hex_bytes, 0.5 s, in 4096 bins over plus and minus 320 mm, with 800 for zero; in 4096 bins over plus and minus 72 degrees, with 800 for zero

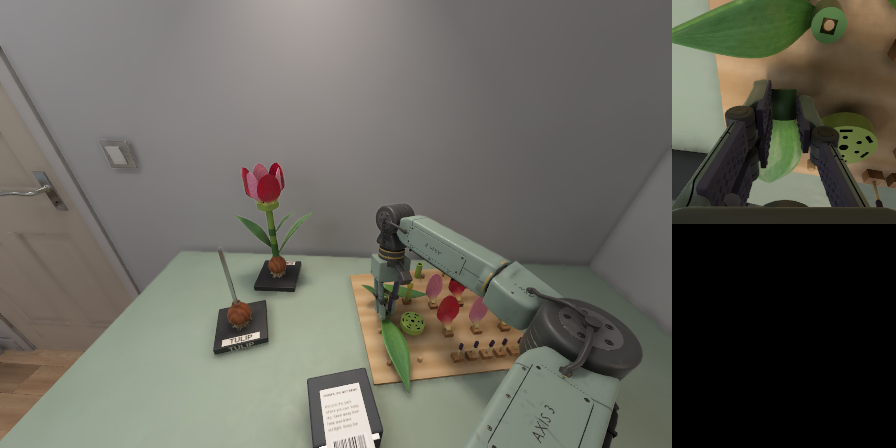R 132 537 452, -3 96 -26, 97 10 24, 19. Base. Head 14 31. Camera 590, 0 52 85, 100 0 0

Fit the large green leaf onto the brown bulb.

7D55FD5DC9627C1995E7D800800800800800
